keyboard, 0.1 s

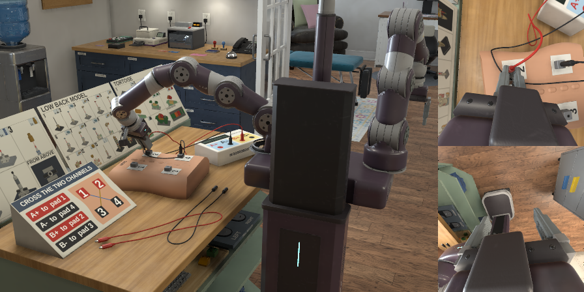R 666 545 1732, 0 100 0, 92 0 -40, 94. L -275 689 1854, 30 81 50, 84 1 -53, 12. Base. Camera 1600, 0 35 94, 100 0 0

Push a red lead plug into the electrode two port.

L> z16
